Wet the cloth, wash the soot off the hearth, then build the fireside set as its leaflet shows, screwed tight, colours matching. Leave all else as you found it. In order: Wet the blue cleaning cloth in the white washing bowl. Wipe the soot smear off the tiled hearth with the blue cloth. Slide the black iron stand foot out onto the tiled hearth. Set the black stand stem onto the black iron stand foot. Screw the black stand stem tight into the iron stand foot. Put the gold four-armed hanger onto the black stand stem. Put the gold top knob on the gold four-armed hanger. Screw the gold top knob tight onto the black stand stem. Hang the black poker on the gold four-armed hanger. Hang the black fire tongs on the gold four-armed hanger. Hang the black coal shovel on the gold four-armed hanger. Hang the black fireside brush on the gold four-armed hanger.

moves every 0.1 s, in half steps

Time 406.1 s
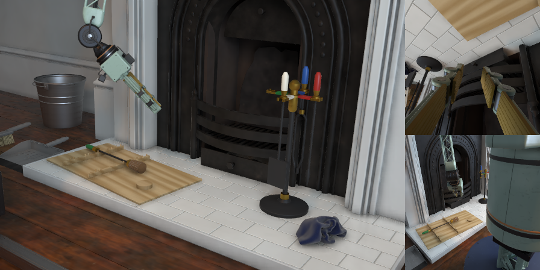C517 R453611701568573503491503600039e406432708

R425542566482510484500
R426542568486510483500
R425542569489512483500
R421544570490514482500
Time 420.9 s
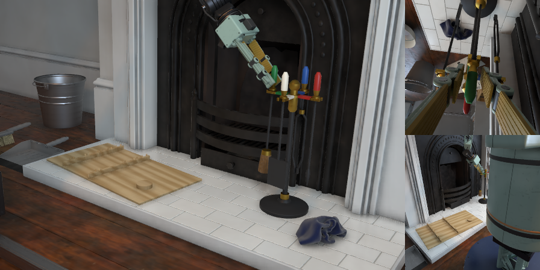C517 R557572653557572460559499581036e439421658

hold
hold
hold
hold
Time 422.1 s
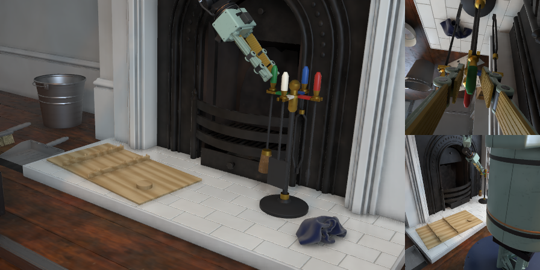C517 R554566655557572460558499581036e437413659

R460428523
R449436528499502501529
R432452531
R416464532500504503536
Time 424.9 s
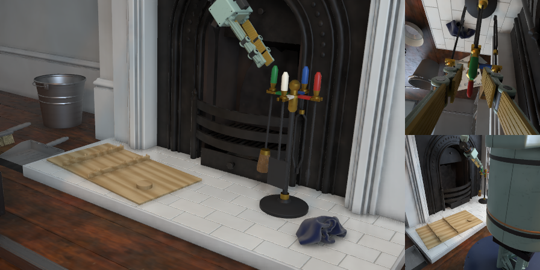C517 R550558657554573458560501580041e435406661

R521542487
R518544490
R516544490
R516542490
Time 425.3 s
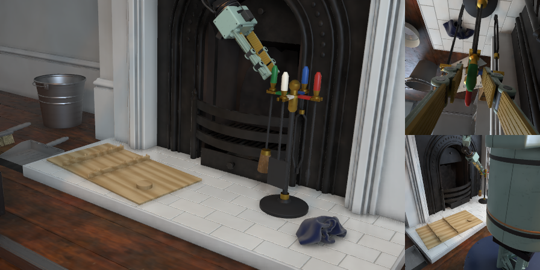C517 R555567655555572458560501580041e438416659

R511534492
R510526493
hold
R501506499
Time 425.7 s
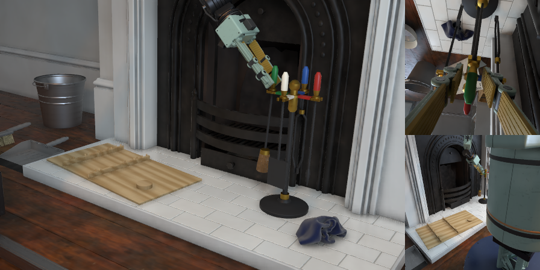C517 R556573653556572459560500580041e439422658

hold
hold
hold
hold
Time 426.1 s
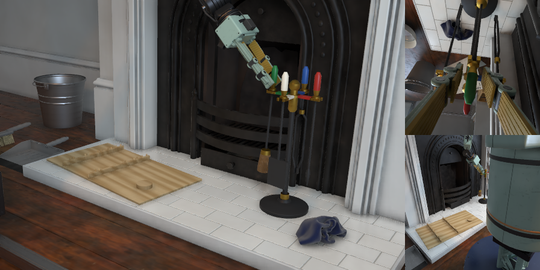C517 R556573653556572459559500581041e439422658

R500498500500500500460
hold
R500500500
hold
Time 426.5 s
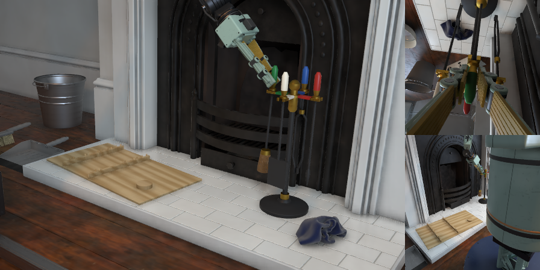C517 R556573653556572459559500581020e439422658

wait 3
R501500499
R501498499
R503498497
R506498497
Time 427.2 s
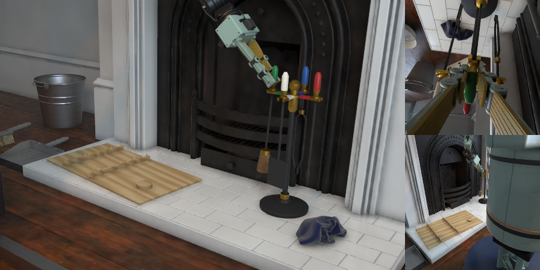C517 R557573653556572459559500581020e439422658

R504500499
R501500501
R500502500
R500502500
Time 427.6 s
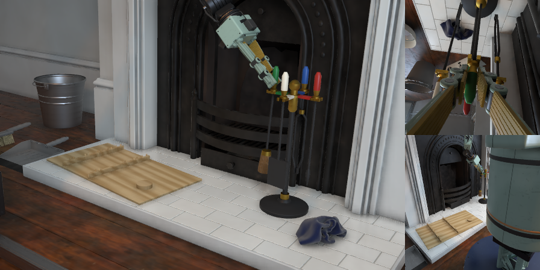C517 R557573653556572459559500581020e439422658

hold
hold
R500504500
R499504501500500500516
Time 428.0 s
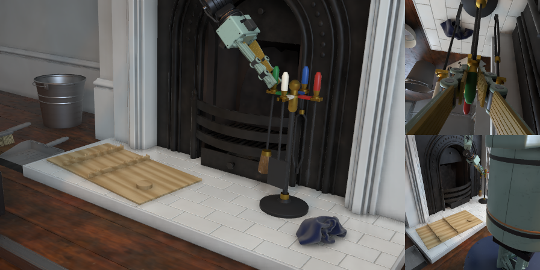C517 R557573653556572459559500581020e439423658

hold
R500504500
hold
hold
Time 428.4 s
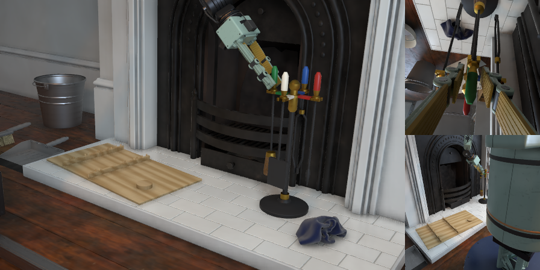C517 R557573653556572459559500580036e439423658

hold
hold
hold
hold
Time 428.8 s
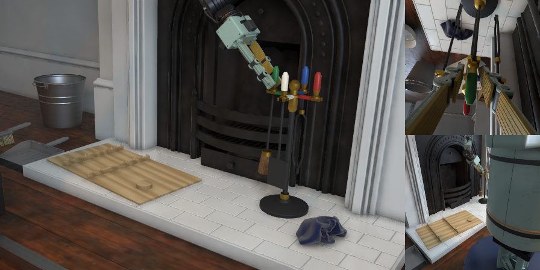C517 R557573653556572459559500581036e439423658

hold
hold
hold
hold
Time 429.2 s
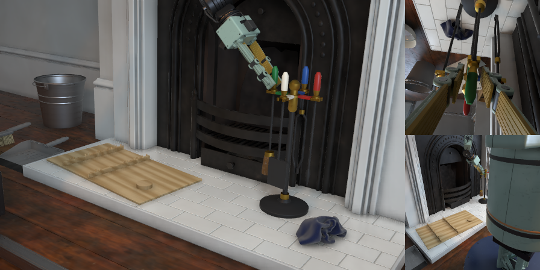C517 R557573653556572459559500581036e439423658

R493482504
R484462510
R479438515500498500500
R472432517501500501508
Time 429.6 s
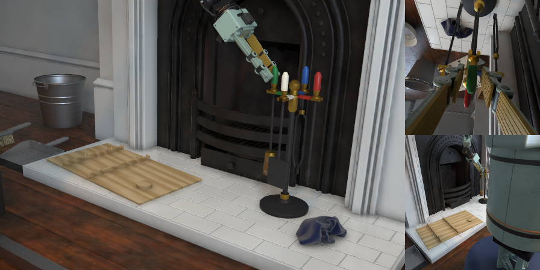C517 R554566655557572460558499581036e438414659

R460428523
R449436528499502501528
R432452534
R416466535499502504533
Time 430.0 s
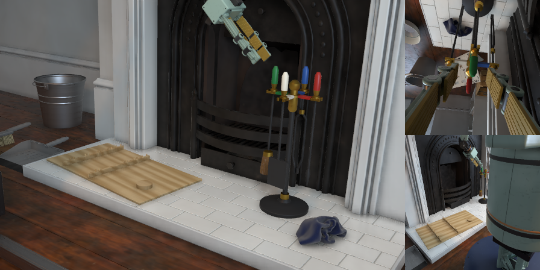C517 R544553661558571460558498582065e432397664

R409474536
R407474536497504503534
R407476539
R409478536499504504525
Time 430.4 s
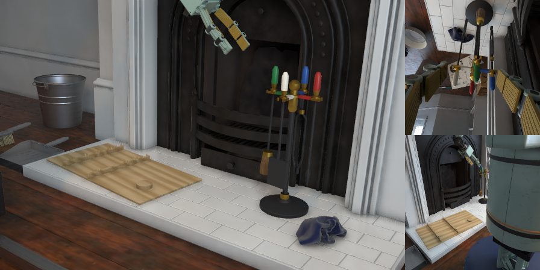C517 R524547669558571461558498582108e423385672

R425482529499504504500
R445486521
R469494511
hold
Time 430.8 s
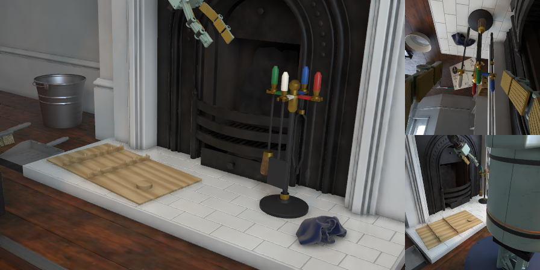C517 R511543674557571460558499581120e417378678

hold
hold
hold
hold
